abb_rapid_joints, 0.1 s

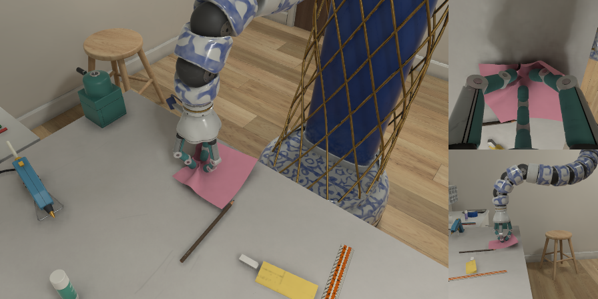R joints 19 7 -28 17 -51 -33 -144, 709 -38 19, 0 0 -100, -80 60 0, 21, tips 0 -19 147, 16 9 147, -16 9 147. Torso joints 664. Camera 1129 370 618, -56 -46 -69, -64 77 1
MoveAbsJ [18.7,7.5,-28.0,17.3,-51.3,-33.4,-144.4], vmax, fine, tool0;
g_MoveTo 21.5;
Set_thumb [0.0,-18.9,146.6];
Set_index [16.1,9.1,146.6];
Set_middle [-16.5,9.3,146.5];
Set_torso [664.5];

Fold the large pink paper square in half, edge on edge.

MoveAbsJ [18.8,7.4,-28.0,17.3,-51.2,-33.3,-144.4], vmax, fine, tool0;
g_MoveTo 21.3;
Set_thumb [0.0,-19.2,146.4];
Set_index [16.2,9.0,146.7];
Set_middle [-16.8,9.3,146.7];
